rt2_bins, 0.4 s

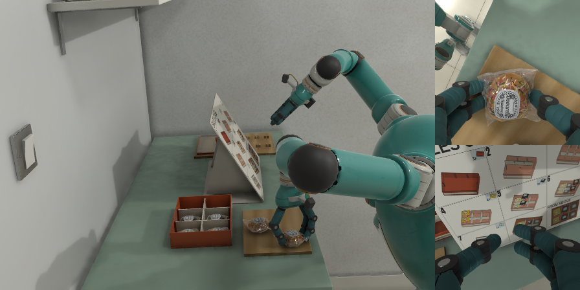R 462 -190 230, 71 -3 -71, -5 -100 -1, 15, tips 0 -16 145, 12 16 147, -12 15 147. L 349 202 31, 0 0 -100, 74 68 0, 48, tips 0 33 145, 12 -32 146, -12 -32 147. Base. Camera 142 1418 671, 29 -91 -30, -96 -29 -6

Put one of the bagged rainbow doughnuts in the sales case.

0 128 128 128 128 128 128 225 128 128 128 128 128 128 128 128 128 129 127 157 128 128 128 165 128 128 128 128 128 128 128 128 128 128 128 128
